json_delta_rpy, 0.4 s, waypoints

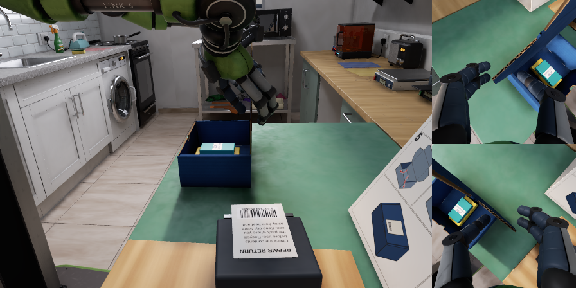R 641 -18 184, 32 39 -87, 77 -63 0, 46, tips 0 -32 146, 12 31 146, -12 31 147. L 606 279 165, 53 -43 -73, -62 -78 1, 45, tips 0 32 145, 12 -31 146, -12 -31 147. Base. Camera 700 -577 351, -21 90 -38, 98 21 -5

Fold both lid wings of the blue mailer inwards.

{"right": {"position": {"x": -0.1, "y": 0.1, "z": 0.2}, "grip": 0.16, "thumb": {"thumb_x": 0.0, "thumb_y": 15.0, "thumb_z": -0.9}, "index": {"index_x": 0.0, "index_y": -13.9, "index_z": -0.5}, "middle": {"middle_x": 0.0, "middle_y": -12.3, "middle_z": -0.9}}, "left": {"position": {"x": -0.3, "y": 0.0, "z": 0.1}, "grip": 0.13, "thumb": {"thumb_x": 0.0, "thumb_y": -15.5, "thumb_z": -0.9}, "index": {"index_x": 0.0, "index_y": 13.7, "index_z": 0.0}, "middle": {"middle_x": 0.0, "middle_y": 14.6, "middle_z": -0.4}}, "base": {"forward": -0.1, "left": 0.2, "turn_left": 0.0}}
